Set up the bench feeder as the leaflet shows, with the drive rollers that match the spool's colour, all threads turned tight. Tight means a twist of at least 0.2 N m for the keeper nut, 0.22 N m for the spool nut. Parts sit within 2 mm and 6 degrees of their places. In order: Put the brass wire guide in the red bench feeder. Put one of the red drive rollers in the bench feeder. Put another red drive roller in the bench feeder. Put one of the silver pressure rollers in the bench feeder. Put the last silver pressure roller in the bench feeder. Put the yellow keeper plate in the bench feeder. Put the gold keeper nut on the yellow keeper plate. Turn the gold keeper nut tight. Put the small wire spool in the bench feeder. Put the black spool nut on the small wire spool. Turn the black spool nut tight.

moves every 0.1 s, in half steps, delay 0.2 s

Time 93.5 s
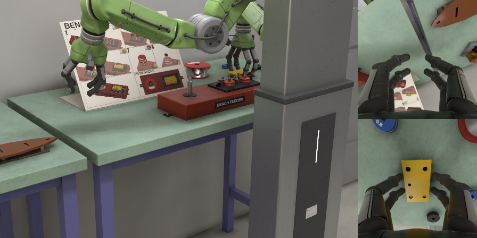C519 R562637780500600500440500580056t519465647i518537647m482537647r482465647e586587708 L434606615473591530404478481030t518523646i518477646m482477647r482523647e518572627

Rt500516496i500475494m500475494r500523494
R502498497
Rt500511498i500482496m500482496r500517496
R502500497
R502488497t500511497i500483496m500483496r500517496
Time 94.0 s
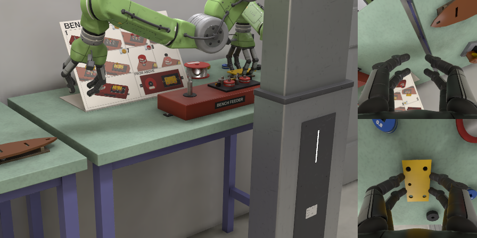C519 R561636780500600500440500580049t519468646i518532646m482533646r482468646e586587708 L434606615473591530404478481030t518523646i518477646m482477647r482523647e518572627

R495474494t500512497i500481496m500481496r500519496
R480458487t500513497i500480495m500480495r500520495
R456458472
R431468456
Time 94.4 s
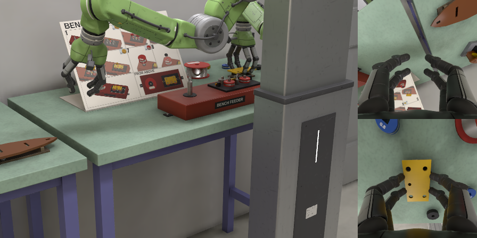C519 R561634780500600500440500580050t519467646i518533646m482533646r482467646e586587708 L434606616473591530404478481030t518523646i518477646m482477647r482523647e518572626

R418478446
R414480441
R419478435
R429478425
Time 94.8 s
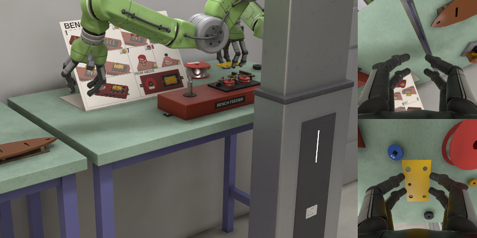C519 R548627771501600500440500580049t519467646i518533646m482533646r482467646e583586706 L435605615473591530404478480030t518523646i518477646m482477647r482523647e518572627

R445478414
R458476406
R474476401
R491478398
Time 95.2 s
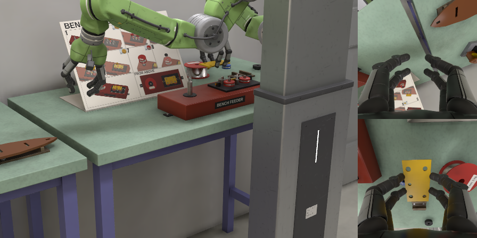C519 R532622756501600500440500580049t519467646i518533646m482533646r482467646e580585701 L434606615473591530404478481030t518523646i518477646m482477647r482523647e518572627

R509480397
R524480398
R537482403
R549482407
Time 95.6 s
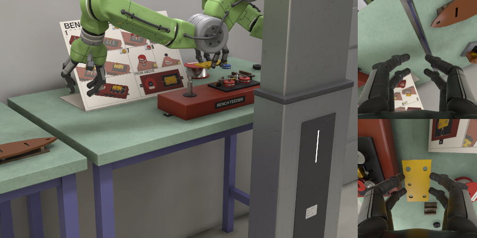C519 R529618734500600501440500580049t519467646i518533646m482533646r482467646e586583690 L434606615473591530404478481030t518523646i518477646m482477647r482523647e518572627

R556484415
R556488425
R546492442
R533494462
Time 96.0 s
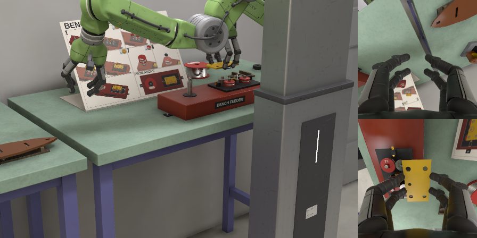C519 R539614715500600501440499580049t519467646i518533646m482533646r482467646e602579680 L434606615473591530404478481030t518523646i518477646m482477647r482523647e518572626

R518496479
hold
hold
hold
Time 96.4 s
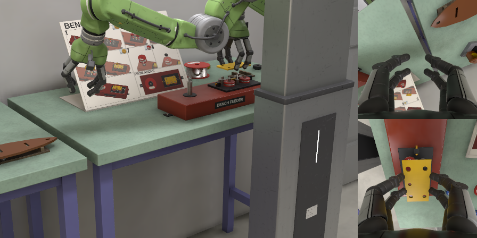C519 R546612705500600500440500580049t519467646i518533646m482533646r482467646e612578677 L435605615473591530404478481030t518523646i518477646m482477647r482523647e518572626

R503500500
hold
hold
hold
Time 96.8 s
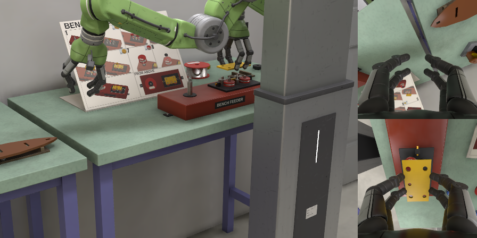C519 R546612705500600500440500580049t519467646i518533646m482533646r482467646e612577677 L434606615473591530404478481030t518523646i518477646m482477647r482523647e518572626

hold
hold
R499502502
hold
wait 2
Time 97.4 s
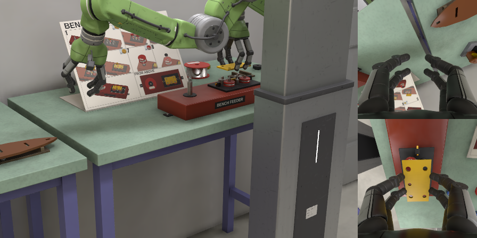C519 R546612705500600500440500580049t519467646i518533646m482533646r482467646e612578677 L435606615473591530404478481030t518523646i518477646m482477647r482523647e518572626

R500508500
R500518500
R502522501501498498500e503508500
R502522501e506502499
R501520498500500500500
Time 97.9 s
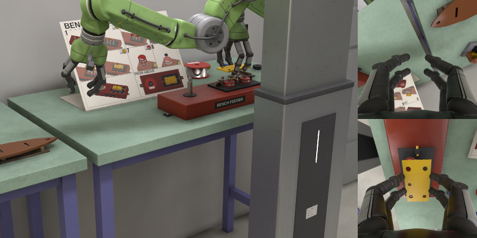C519 R546614705500600500440500580049t519467646i518533646m482533646r482467646e611579677 L435605615473591530404478481030t518523646i518477646m482477647r482523647e518572626

R501516498
R500514500
R502514501
R502514501
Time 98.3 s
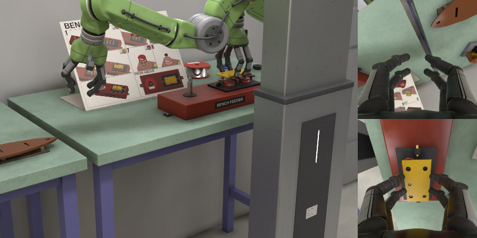C519 R546619705501600500440500580049t519467646i518533646m482533646r482467646e612580677 L434606615473591530404478481030t518523646i518477646m482477647r482523647e518572627

R503512500
R500506500
R500502500
hold
